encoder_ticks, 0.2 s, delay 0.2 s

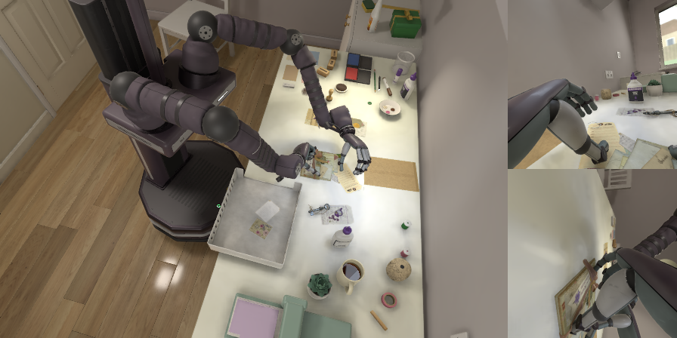R joints -2 76 6 96 -98 -31 -45, 602 147 13, 54 49 -69, -67 74 0, 71, tips 15 -18 140, 15 102 141, 7 35 80, -9 32 70, -22 32 63. L joints 46 87 33 70 -115 -41 49, 749 166 42, 29 -74 -60, -75 22 -63, 60, tips 14 0 137, 21 -75 141, 4 -75 141, -12 -75 136, -28 -77 121. Torso joints 538. Camera 786 -650 1131, -28 48 -83, 86 52 0
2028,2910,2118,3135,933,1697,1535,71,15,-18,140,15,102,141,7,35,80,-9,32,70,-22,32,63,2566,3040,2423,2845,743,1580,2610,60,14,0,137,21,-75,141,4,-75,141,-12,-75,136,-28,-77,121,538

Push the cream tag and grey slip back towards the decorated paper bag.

2028,2913,2117,3133,933,1698,1536,56,19,-15,141,16,100,141,7,35,80,-9,32,70,-22,32,62,2524,3091,2429,2726,760,1584,2639,51,15,-9,140,21,-75,141,4,-75,141,-12,-75,136,-28,-77,121,538
